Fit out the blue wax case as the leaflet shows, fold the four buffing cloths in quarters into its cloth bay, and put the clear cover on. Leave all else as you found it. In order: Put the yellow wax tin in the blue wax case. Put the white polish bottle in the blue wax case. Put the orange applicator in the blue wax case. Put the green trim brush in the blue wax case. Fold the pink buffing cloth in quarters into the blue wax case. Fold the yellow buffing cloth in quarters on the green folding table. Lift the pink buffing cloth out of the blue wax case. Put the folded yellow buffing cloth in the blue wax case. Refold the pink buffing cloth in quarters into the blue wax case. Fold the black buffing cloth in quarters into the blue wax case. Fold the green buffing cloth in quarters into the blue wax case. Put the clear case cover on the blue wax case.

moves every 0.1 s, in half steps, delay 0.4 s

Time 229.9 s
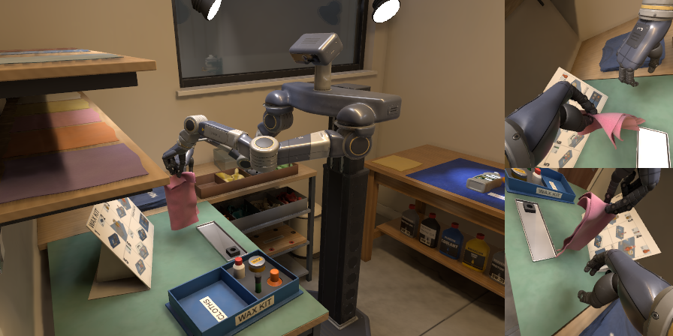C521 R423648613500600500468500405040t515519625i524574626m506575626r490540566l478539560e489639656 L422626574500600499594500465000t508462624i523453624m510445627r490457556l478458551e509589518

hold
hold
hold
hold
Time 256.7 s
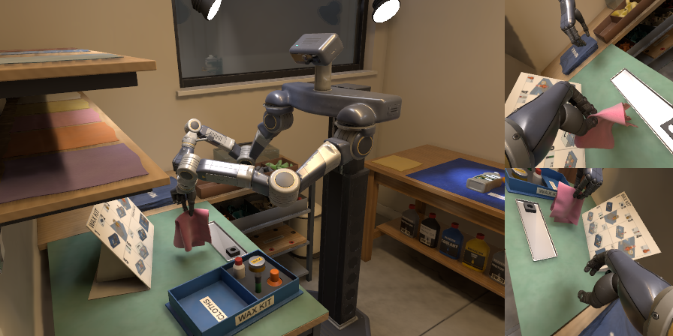C521 R423648613500600500468500405040t515519625i524574626m506575626r490540566l478539560e489639657 L439648535500600500547500412000t516469624i522453625m505454625r490457556l478458551e523608492

L506468448500488500500
L509466445500488502500e516482471
L511468443500488500500
L516472440500490500500
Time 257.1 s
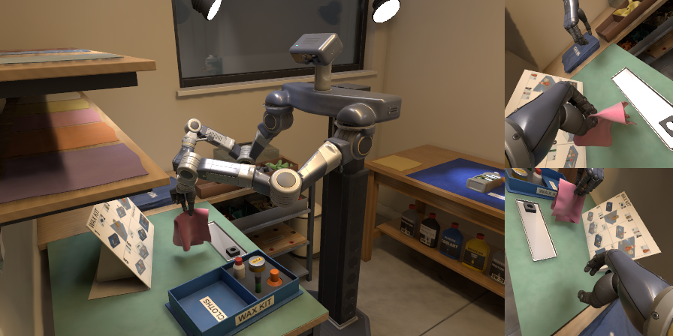C521 R423648614500600500468500405040t515519625i524574626m506575626r490540566l478539560e489639657 L440644530500600500551500414000t515469624i522453625m505454625r490457556l478458551e524607490

L521478437500492500500
L527488438500494500500
L532494441500494500500
L534498441
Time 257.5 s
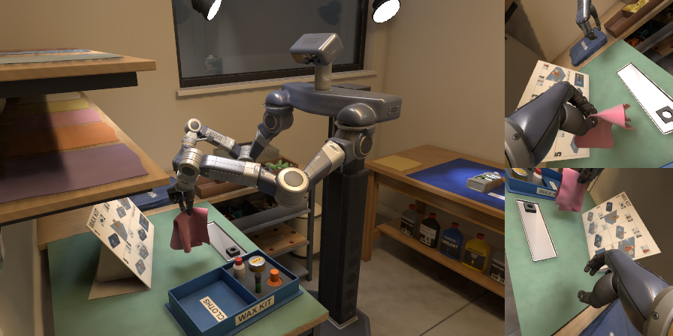C521 R423648613500600500468500405040t515519625i524574626m506575626r490540566l478539560e489639657 L442637515500600500559500419000t515469624i522453625m505454625r490457556l478458551e528604483

L534498441500496500500e534500472
L534498441500496500500
L534498441500496500500
L534500443500496500500
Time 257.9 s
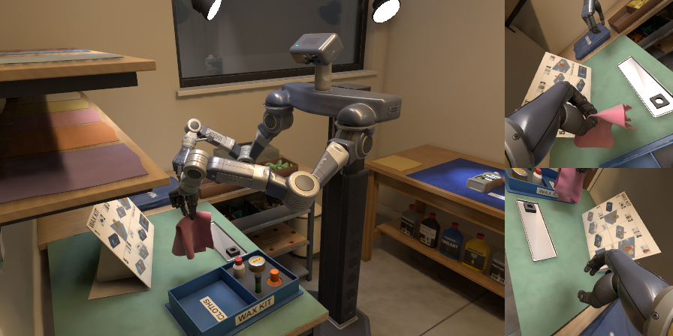C521 R423648613500600500468500405040t515519625i524574626m506575626r490540566l478539560e489639657 L447636504500600500562500421000t515469624i522453625m505454625r490457556l478458551e535605477

L532500443500496498500
L532498441500496498500
L534498440500496500500
L534500441500496500500e530496483
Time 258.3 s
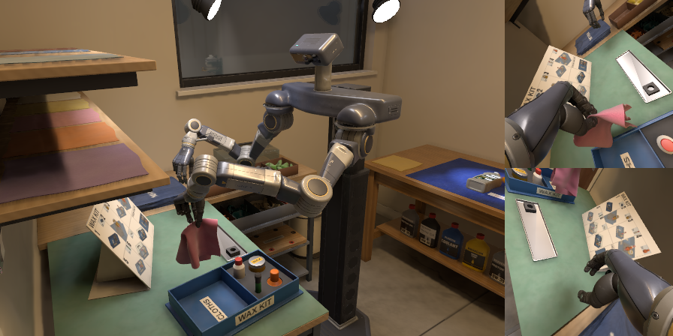C521 R423648613500600500468500405040t515519625i524574626m506575626r490540566l478539560e489639657 L454636491500600500564500423000t515469624i522453625m505454625r490457556l478458551e542606472

L534500443498496500500
L534498441498496500500
L534498440500494500500
L534498441
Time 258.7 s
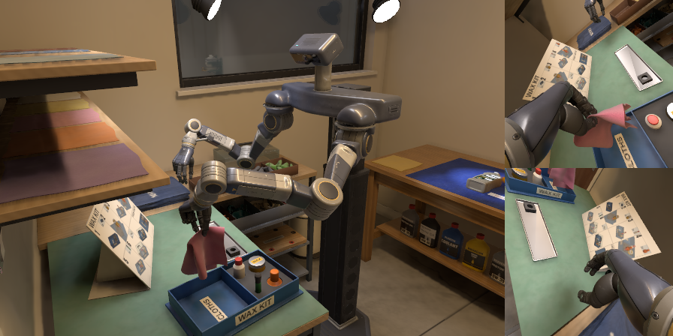C521 R423648613500600500468500405040t515519625i524574626m506575626r490540566l478539560e489639657 L462636477500600500567500425000t515469624i522453625m505454625r490457556l478458551e548606468

L532498443500496500500
L532498443500496500500
L534498441500496500500e518484489
L536500442498496500500
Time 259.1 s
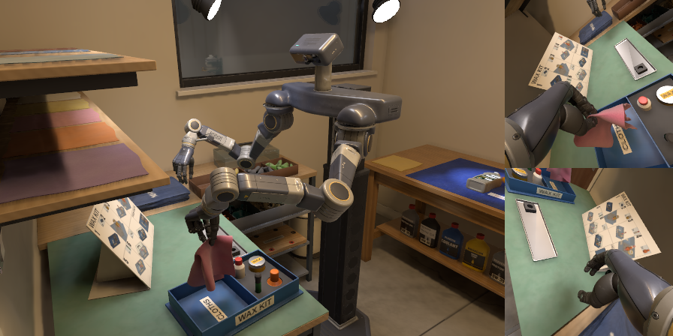C521 R423648613500600500468500405040t515519625i524574626m506575626r490540566l478539560e489639657 L468636464500600500569500428000t515469624i522453625m505454625r490457556l478458551e554606466

L536502444498496500500
L537506446500502500500
L539508447500510500500
L540510451500514500500
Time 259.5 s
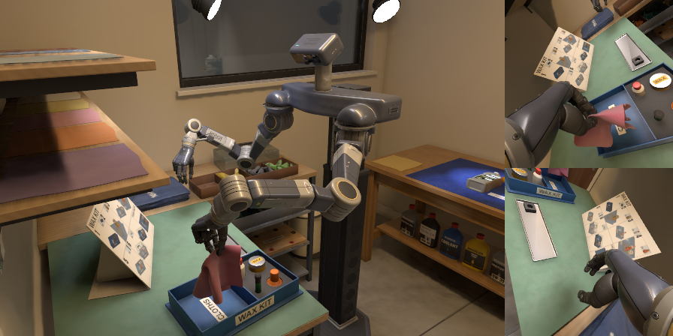C521 R423648613500600500468500405040t515519625i524574626m506575626r490540566l478539560e489639657 L475636453500600500571500430000t515469624i522453625m505454625r490457556l478458551e558603463

L540514455500514500500
L537524458500512500500
L532534463498510500500
L521536478
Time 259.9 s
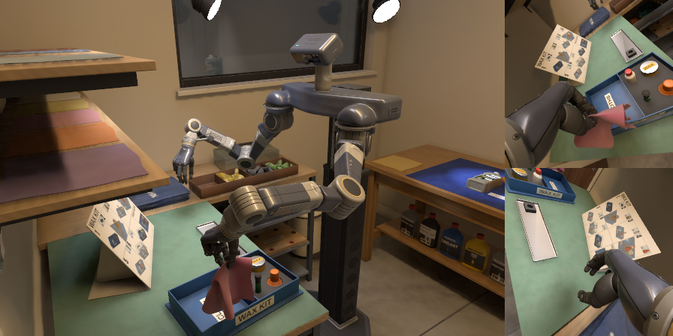C521 R423648613500600500468500405040t515519625i524574626m506575626r490540566l478539560e489639657 L483638441500600500567500426000t515469624i522453625m505454625r490457556l478458551e558601462

L510530492
L504518499
hold
hold
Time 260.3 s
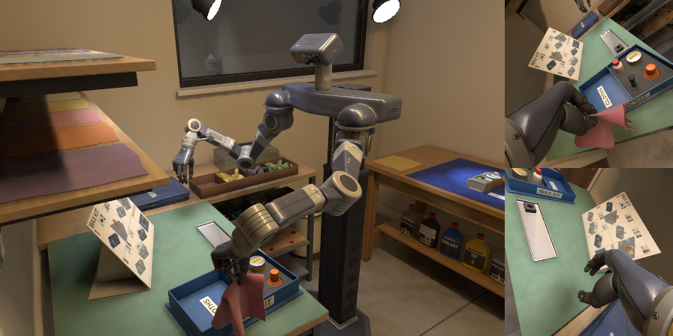C521 R423648613500600500468500405040t515519625i524574626m506575626r490540566l478539560e489639657 L489645433500600500562500421000t515469624i522453625m505454625r490457556l478458551e556599463

hold
hold
hold
L501498504
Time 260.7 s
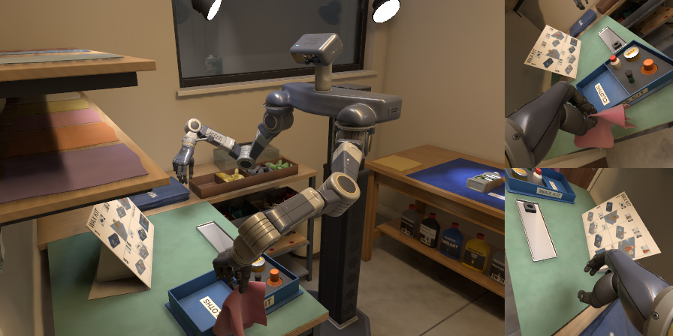C521 R423648613500600500468500405040t515519625i524574626m506575626r490540566l478539560e489639657 L489647432500600500562500421000t515469624i522453625m505454625r490457556l478458551e555600463

hold
L504498503
hold
hold
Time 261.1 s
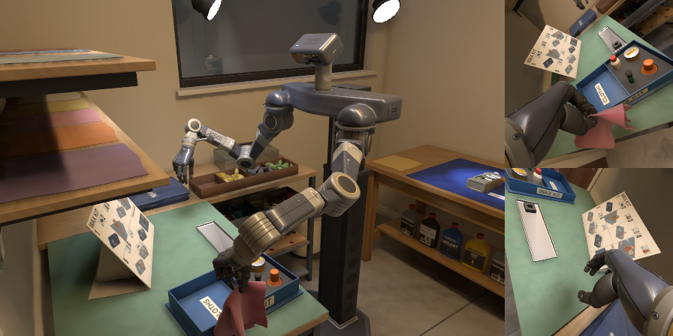C521 R423648613500600500468500405040t515519625i524574626m506575626r490540566l478539560e489639657 L489647433500600499562499421000t515469624i522453625m505454625r490457556l478458551e555600463

hold
hold
hold
hold
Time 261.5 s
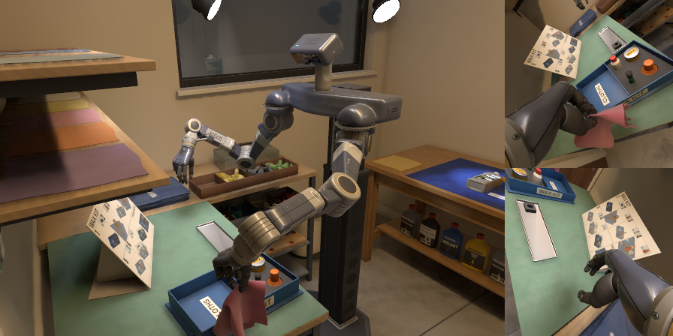C521 R423648613500600500468500405040t515519625i524574626m506575626r490540566l478539560e489639657 L489647433500600499562499421000t515469624i522453625m505454625r490457556l478458551e556600463

hold
hold
hold
hold
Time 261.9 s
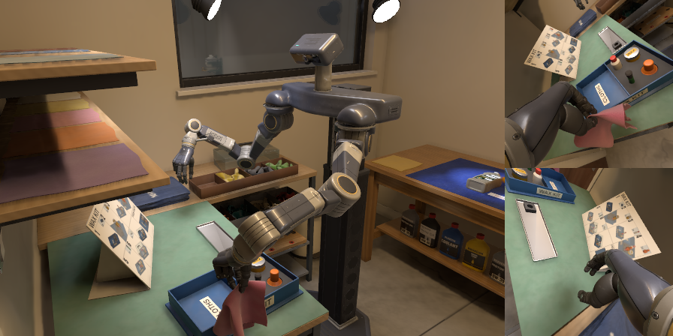C521 R423648613500600500468500405040t515519625i524574626m506575626r490540566l478539560e489639657 L489647433500600499562500421000t515469624i522453625m505454625r490457556l478458551e556600463

L499504506
L496510511
L491516516
L490520518
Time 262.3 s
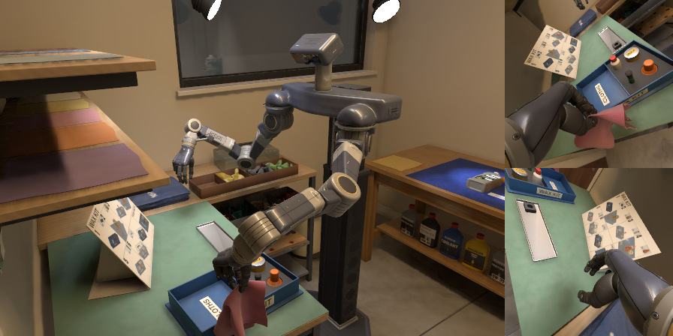C521 R423648613500600500468500405040t515519625i524574626m506575626r490540566l478539560e489639657 L489647433500600499562500421000t515469624i522453625m505454625r490457556l478458551e556600463

L488522520
L488520520
L488520520
L490520520e496506501
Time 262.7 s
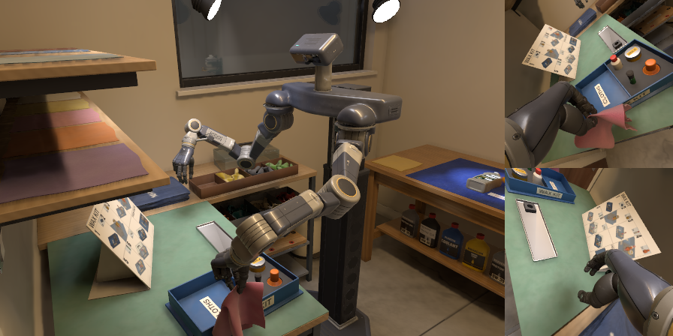C521 R423648613500600500468500405040t515519625i524574626m506575626r490540566l478539560e489639657 L487651435500600499562499421000t515469624i522453625m505454625r490457556l478458551e556603464

L490520520
L490518518
L488518520
L486518520
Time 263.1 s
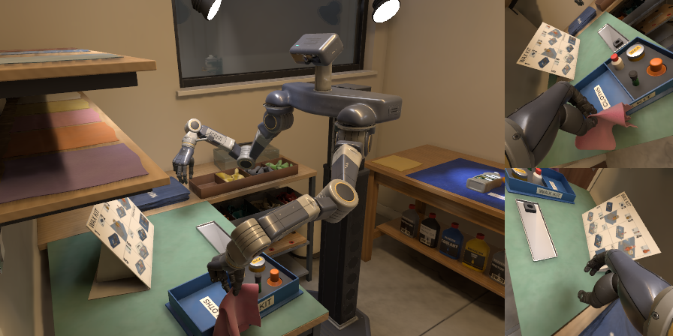C521 R423648613500600500468500405040t515519625i524574626m506575626r490540566l478539560e489639657 L484656439500600499562499421000t515469624i522453625m505454625r490457556l478458551e555606465

L486518522
L488518522
L488518522
L488518522
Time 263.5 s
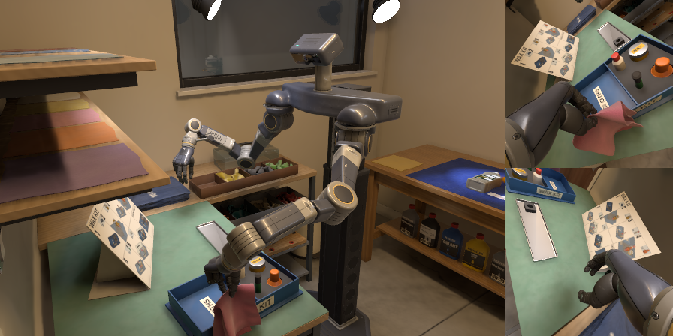C521 R423648613500600500468500405040t515519625i524574626m506575626r490540566l478539560e489639657 L480661444500600499562499421000t515469624i522453625m505454625r490457556l478458551e555608466

L486518522
L486516522
L486514522
L485514524
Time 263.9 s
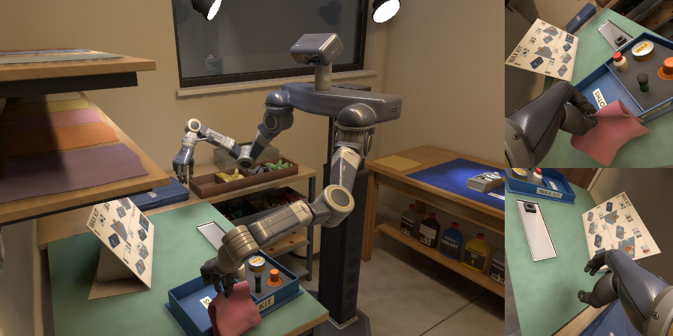C521 R423648613500600500468500405040t515519625i524574626m506575626r490540566l478539560e489639657 L477664448500600499562499421000t515469624i522453625m505454625r490457556l478458551e553611468

L485514524
L485512524
L485508524
L487508524
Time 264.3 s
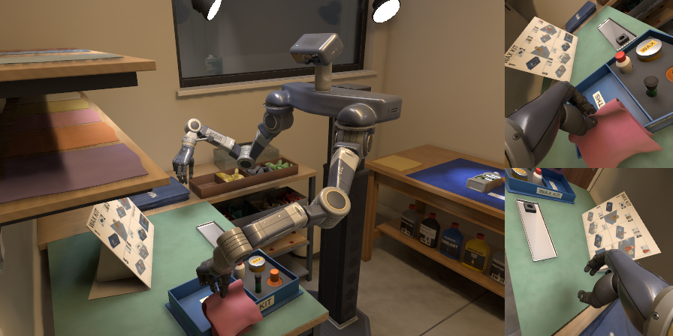C521 R423648613500600500468500405040t515519625i524574626m506575626r490540566l478539560e489639657 L473668453500600499562499421000t515469624i522453625m505454625r490457556l478458551e551613470

L485508524
L483508523
L483508523
L485508526
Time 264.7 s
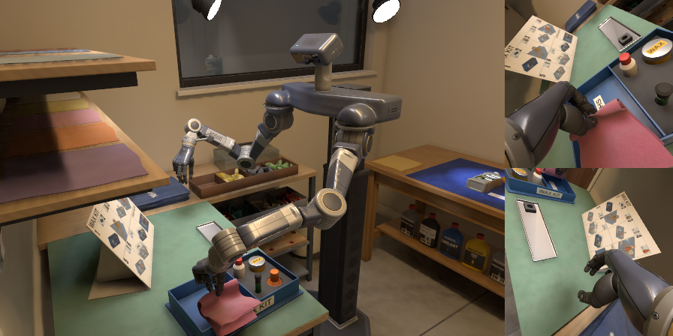C521 R423648613500600500468500405040t515519625i524574626m506575626r490540566l478539560e489639657 L470671458500600499562499421000t515469624i522453625m505454625r490457556l478458551e550615471

L485510524
L485514524
L488518522
L490522518
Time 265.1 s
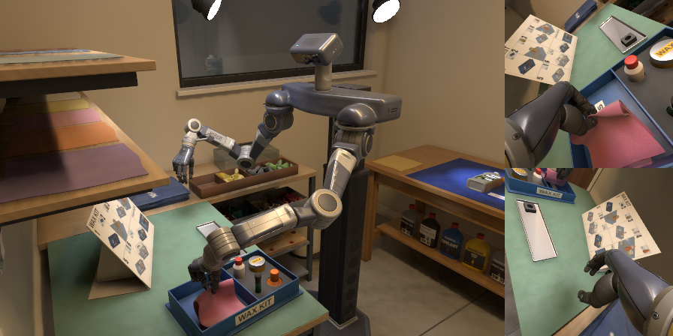C521 R423648613500600500468500405040t515519625i524574626m506575626r490540566l478539560e489639657 L465673463500600499562499421000t515469624i522453625m505454625r490457556l478458551e547616473

L491524515
L493524513
L493524513
L494524511
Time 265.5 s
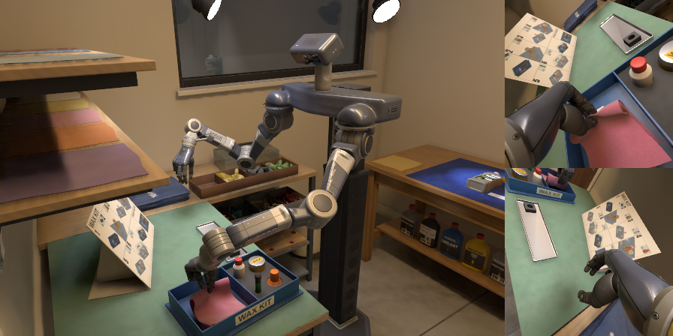C521 R423648613500600500468500405040t515519625i524574626m506575626r490540566l478539560e489639657 L462677467500600499562499421000t515469624i522453625m505454625r490457556l478458551e544618476

L496520509
L498514508
hold
hold
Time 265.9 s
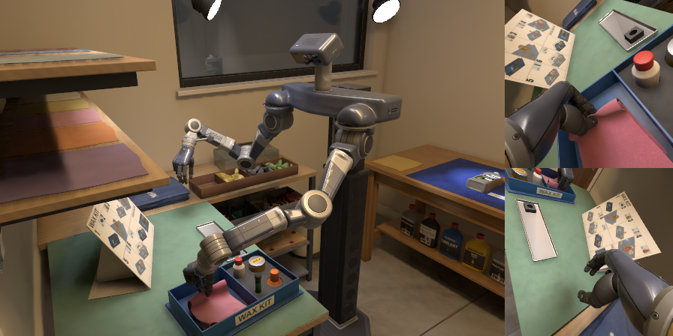C521 R423648613500600500468500405040t515519625i524574626m506575626r490540566l478539560e489639657 L460683470500600499562499421000t515469624i522453625m505454625r490457556l478458551e541619479

hold
hold
hold
hold
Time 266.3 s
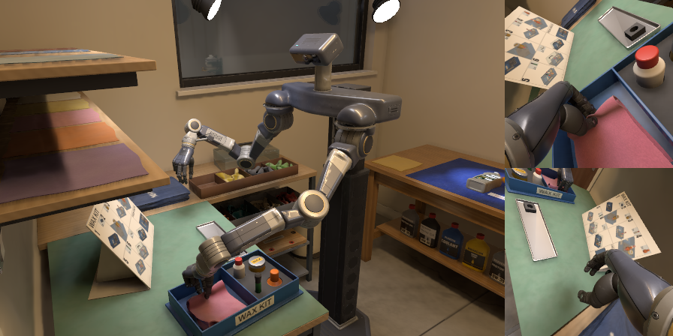C521 R423648613500600500468500405040t515519625i524574626m506575626r490540566l478539560e489639657 L459685471500600499562499421000t515469624i522453625m505454625r490457556l478458551e541619480

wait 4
L499500504
L496498507
L496496509
L498494508
hold
hold
hold
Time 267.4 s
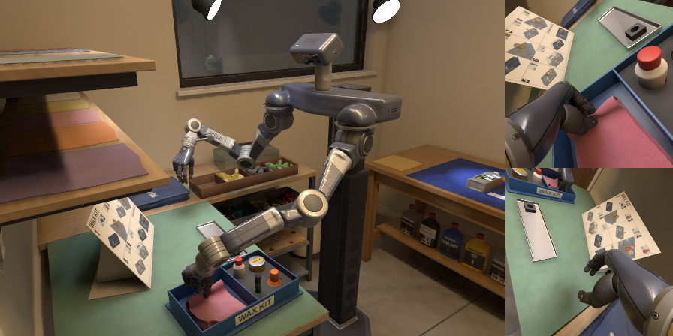C521 R423648613500600500468500405040t515519625i524574626m506575626r490540566l478539560e489639657 L458684472500600499562499421000t515469624i522453625m505454625r490457556l478458551e540619480

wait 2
Lt501490497i501499500m501499498r500501502l500501501
Lt500499499i502488501m502486500r500500504l501502505
Lt500506500i501483501m502481501r500502507l500501506
Lt499509500i501481500m501482501l501502507
L501498506t500508501i500485500m500483501
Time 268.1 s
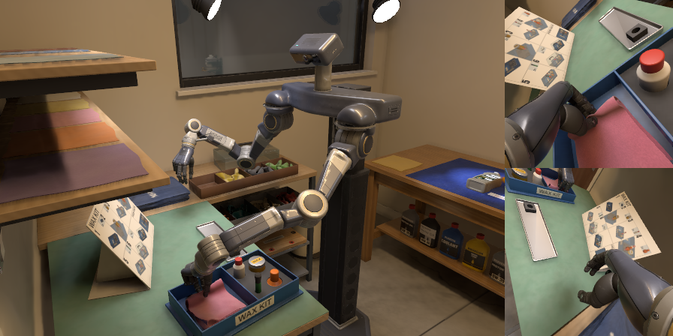C521 R423648613500600500468500405040t515519625i524574626m506575626r490540566l478539560e489639657 L458684472500600499562499421001t515469624i523453625m505453625r490457556l478458551e540619480

L498498510i500493500m500480501r500500502e492492500
Lt500501500m500481501r500500502l500500501e492490498
Lm501483501
Lt500499500
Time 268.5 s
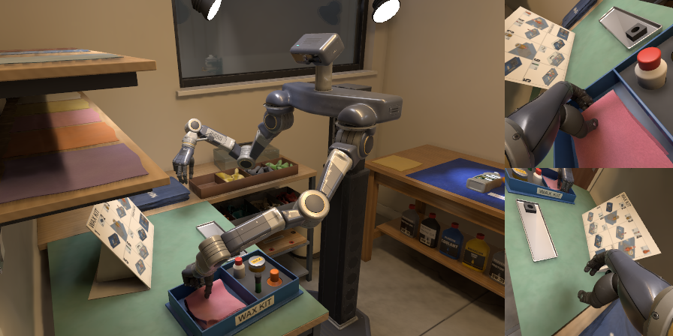C521 R423648613500600500468500405040t515519625i524574626m506575626r490540566l478539560e489639656 L459684471500600500562500422024t515475624i524433626m506440624r490459563l479461558e541619480

Lm501491501r500501501
L498496510500502500500m500493502
L496492511m500495502
L496490511
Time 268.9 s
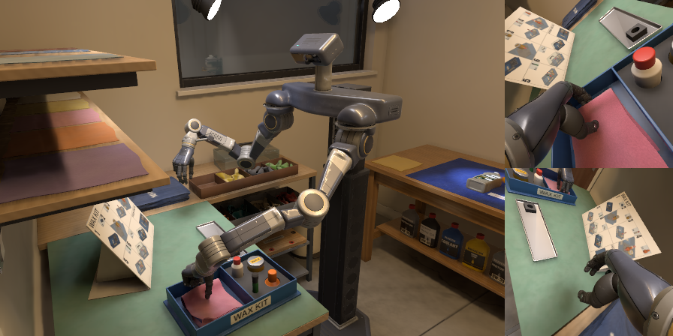C521 R423648613500600500468500405040t515519625i524574626m506575626r490540566l478539560e489639657 L459684471500600500562500422032t515476624i524431626m506427624r490459565l479461559e541618479

L496490511m500497501
L498488510m500497501
L498484508m500497501
Lm500497501
Lm500498501
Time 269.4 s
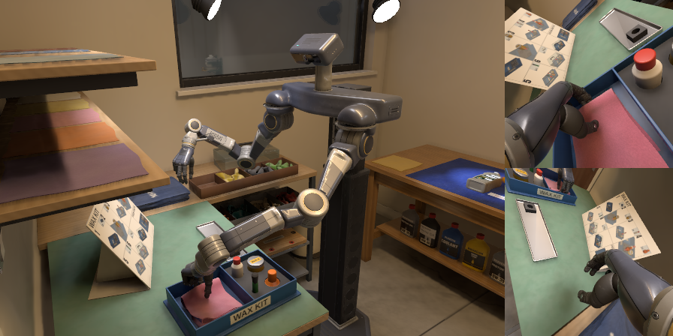C521 R423648613500600500468500405040t515519625i524574626m506575626r490540566l478539560e489639657 L458683472500600500562500422032t515476624i524431626m506427625r490460566l479461559e540618479

Lm500499500
Lm501500500
L502496502t500505500i500496500m501495500
L504482503i500495500m501494500
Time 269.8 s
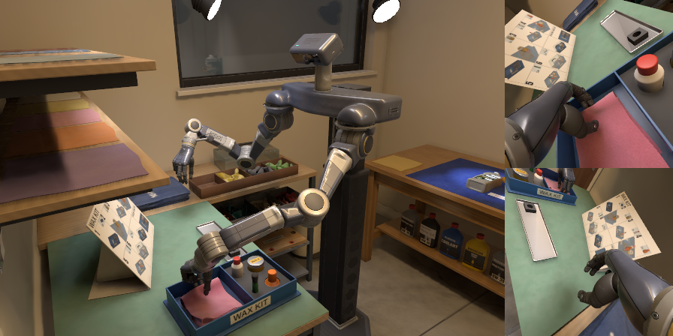C521 R423648613500600500468500405040t515519625i524574626m506575626r490540566l478539560e489639657 L458681472500600500562500421031t515476624i524431626m506428626r490460566l479461559e541618479

L504466503m500493500
L504446503
L504432503500498500500m499500500
L506430511500494500500m500503500
L512438523500488500500m500504499
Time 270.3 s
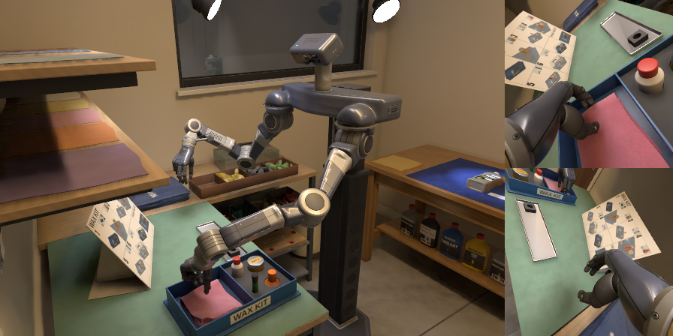C521 R423648613500600500468500405040t515519625i524574626m506575626r490540566l478539560e489639657 L458678473500600500562500421040t515480624i524426626m507423626r490460566l479461559e542617478

L517448538500480500500
L521458549500472500500e549516481
L523462558502470500500
L523464560502470500500
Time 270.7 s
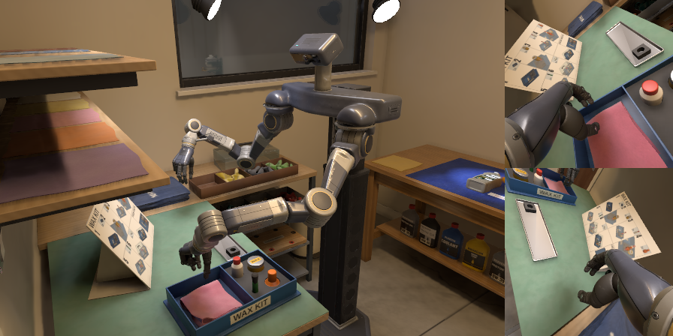C521 R423648613500600500468500405040t515519625i524574626m506575626r490540566l478539560e489639657 L458664475500600499565500424041t515481624i524426626m507424626r490460566l479461559e547616474

L523464560502468500500
L523464560500468500500
L523466560500470500500
L521464557502470500500
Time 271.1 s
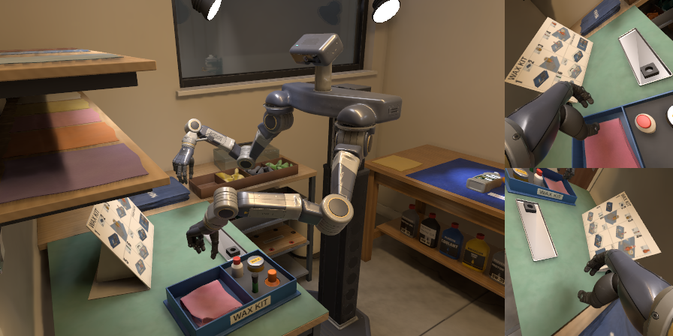C521 R423648613500600500468500405040t515519625i524574626m506575626r490540566l478539560e489640657 L463655487500600499580500440040t515481624i524426626m507425625r490460566l479461559e557620470

L521464557502468498500e501494496
L523464558500468498500
L523464558500470500500
L521466559500470500500
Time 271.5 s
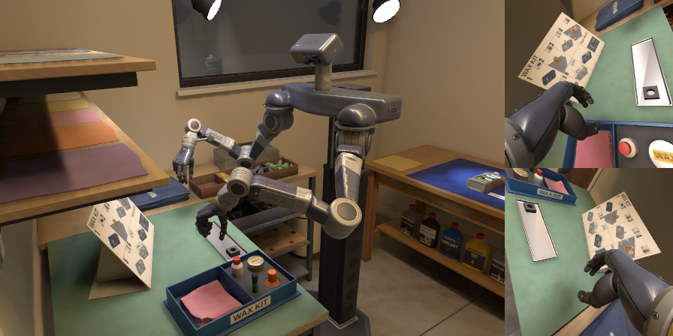C521 R423648613500600500468500405040t515519625i524574626m506575626r490540566l478539560e489639657 L468647501500600500593500463040t515481624i524426626m507425625r490460566l479461559e561622470

L521464559502468500500
L521464557502470500500
L520472545500476500500
L514482531500482500500
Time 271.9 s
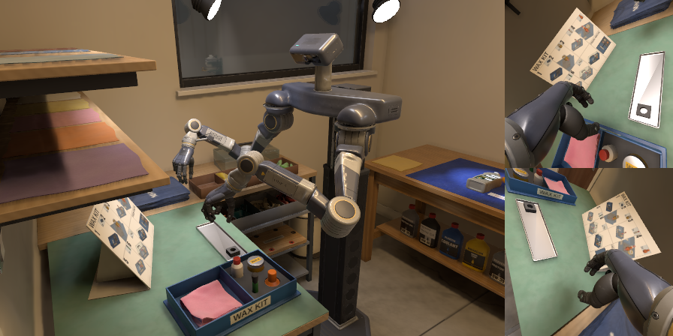C521 R423648613500600500468500405040t515519625i524574626m506575626r490540566l478539560e489639657 L472639514500600499599500486040t515481624i524426626m507425625r490460566l479461559e558620470

L509490516
hold
hold
hold
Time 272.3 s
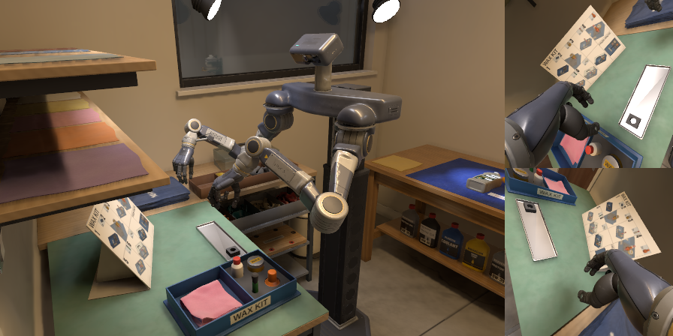C521 R423648614500600500468500405040t515519625i524574626m506575626r490540566l478539560e489639657 L475634522499600500600501502040t515481624i524426626m507425625r490460566l479461559e551618472

hold
hold
L502500498
hold
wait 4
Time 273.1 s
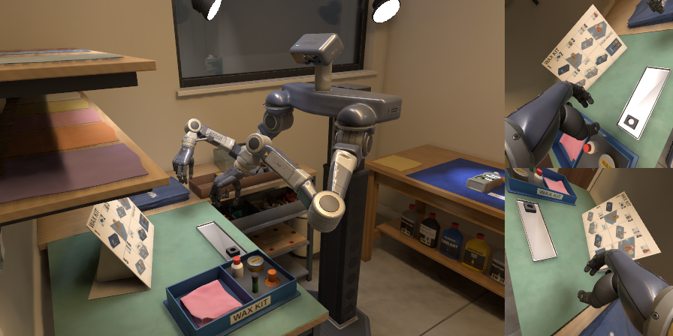C521 R423648613500600500468500405040t515519625i524574626m506575626r490540566l478539560e489639657 L475634523500600500600500502040t515481624i524426626m507425625r490460566l479461559e550618472

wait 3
R506498509502508500500t500494500i500507500m500506500
R512496521500516500500t500492500i500508500m500507500
R520496533500526500500
R523498539500532500500t500497500
R524498543500534500500
R524498543500532500500
R524498543500532500500 L502500498
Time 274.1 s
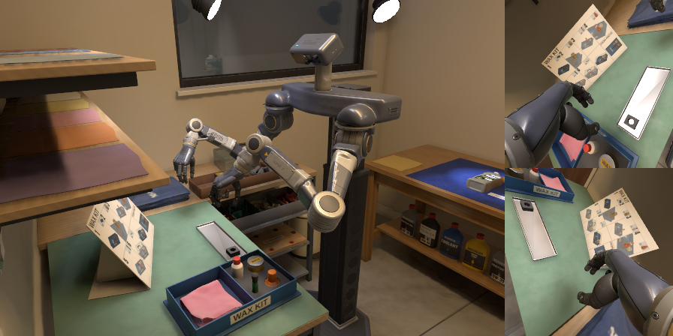C521 R424648617500600500460500408052t515514625i524580626m506580626r490540566l478539560e493642657 L475634523500600500600500502040t515481624i524426626m507425625r490460566l479461559e550618472

R522498543500534500500
R524496543502534498500e533512498
R524496543502534498500e531510498
R524498543500534500500e528512493
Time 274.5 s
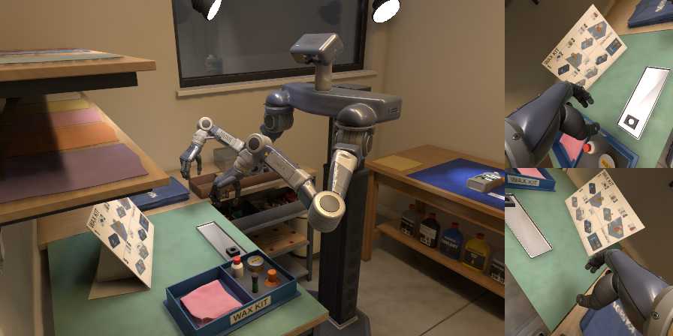C521 R429648627500600500436499423055t515512625i524582626m506582626r490540566l478539560e501646656 L475634523500600500600500502040t515481624i524426626m507425625r490460566l479461559e550618472

R522498543500532500500
R522498541500532500500
R522496543500532500500e516512479
R524498543500534500500e512514472
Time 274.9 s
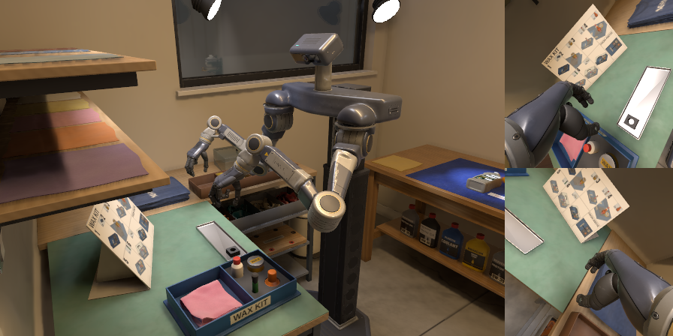C521 R434648637500600500418500442055t515512625i524582626m506582626r490540566l478539560e508649655 L475634523500600500600500502040t515481624i524426626m507425625r490460566l479461559e551618472

R524498543502534500500e508514469
R524498543502534500500e503512472
R522498543500534498500e501510474
R522498543500532498500e498508477
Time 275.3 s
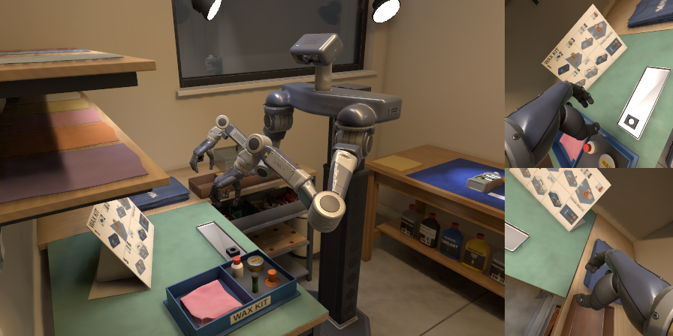C521 R438647647500600499407500464055t515512625i524582626m506582626r490540566l478539560e513652650 L475634523500600500600500502040t515481624i524426626m507425625r490460566l479461559e551618472

R524498543500532500500e501506484
R524498543502534500500e503506484
R524496545502534500500e499504485
R524498543500534500500
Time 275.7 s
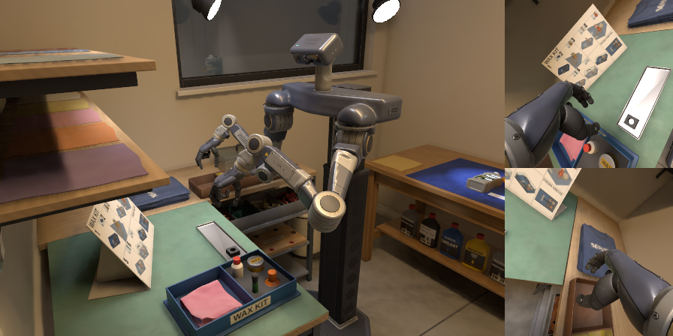C521 R442647655500600500401500487055t515512625i524582626m506582626r490540566l478539560e513655644 L475634523500600500600500502040t515481624i524426626m507425625r490460566l479461559e551618472

R522498543500534500500
R522496543500532500500
R524498543500532500500e494502491
R524498543502534500500
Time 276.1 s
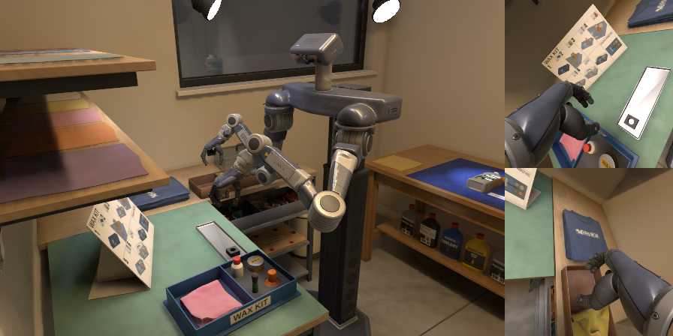C521 R447647665500600500401500512055t515512625i524582626m506582626r490540566l478539560e514656641 L475634523500600500600500502040t515481624i524426626m507425625r490460566l479461559e551618472

R522498541502534500500
R519498536500526500500
R513498525500518500500
R508498512
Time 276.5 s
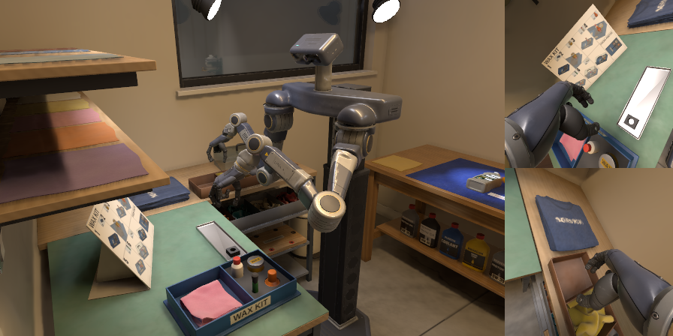C521 R452647674500600500407500536055t515512625i524582626m506582626r490540566l478539560e513656640 L475634523500600500600500502040t515481624i524426626m507425625r490460566l479461559e551618472

R504498503
hold
hold
R502498498500502500500
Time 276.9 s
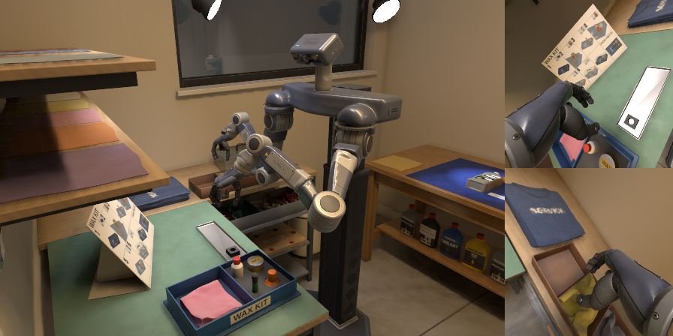C521 R455647681500600500415500552055t515512625i524582626m506582626r490540566l478539560e513656640 L475634523500600500600500502040t515481624i524426626m507425625r490460566l479461559e551618472

hold
hold
R502500500
hold
R507500507
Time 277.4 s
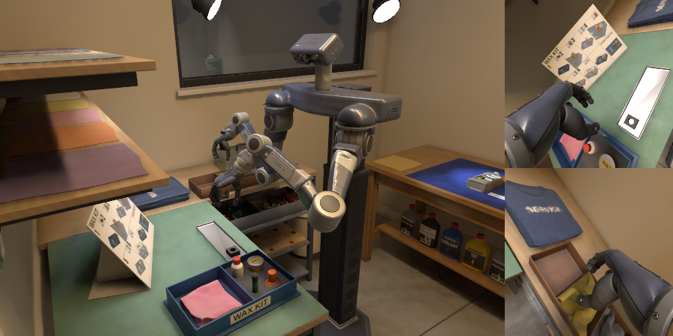C521 R455647681500600500415500553055t515512625i524582626m506582626r490540566l478539560e513656640 L475634523500600500600500502040t515481624i524426626m507425625r490460566l479461559e551618472

R513504519500502500500
R520508534500508500500e497500495
R529512551500512500500e495500495
R533516560500512500500e496500499
R536516564500512500500e494498501
R536516564500514500500e489496502
